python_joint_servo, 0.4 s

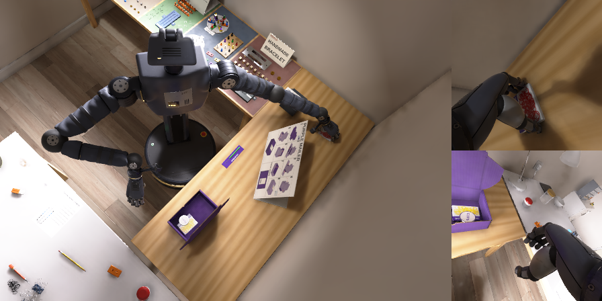R joints 86 65 -109 132 35 -74 96, 452 -254 201, 0 1 -100, 97 -26 0, 52, tips 14 13 125, 21 80 125, 3 80 125, -13 81 121, -28 83 109. L joints 8 54 28 24 54 -32 -36, 289 854 14, -13 18 -97, -77 -64 -1, 88, tips 14 2 125, 21 -101 126, 4 -100 126, -13 -98 122, -28 -97 105. Torso joints 763. Base. Camera 817 -96 1683, -31 18 -93, 25 96 10
right.servo_j([1.498, 1.128, -1.904, 2.305, 0.604, -1.299, 1.673])
right.gripper.move(0.052)
right.move_thumb(0.014, 0.013, 0.125)
right.move_index(0.021, 0.080, 0.125)
right.move_middle(0.003, 0.080, 0.125)
right.move_ring(-0.013, 0.081, 0.121)
right.move_little(-0.028, 0.083, 0.109)
left.servo_j([0.142, 0.948, 0.483, 0.412, 0.936, -0.561, -0.631])
left.gripper.move(0.088)
left.move_thumb(0.014, 0.002, 0.125)
left.move_index(0.021, -0.101, 0.126)
left.move_middle(0.004, -0.100, 0.126)
left.move_ring(-0.013, -0.098, 0.122)
left.move_little(-0.028, -0.097, 0.105)
torso.move(0.763)
base.move(0.000, 0.000, 0.000)

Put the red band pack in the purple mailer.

right.servo_j([1.498, 1.129, -1.904, 2.305, 0.604, -1.298, 1.673])
right.move_ring(-0.013, 0.082, 0.121)
right.move_little(-0.028, 0.084, 0.109)
left.servo_j([-0.103, 0.976, 0.560, 0.725, 0.878, -0.700, -0.369])
left.gripper.move(0.073)
left.move_thumb(0.015, -0.006, 0.127)
left.move_index(0.021, -0.096, 0.127)
left.move_middle(0.004, -0.101, 0.126)
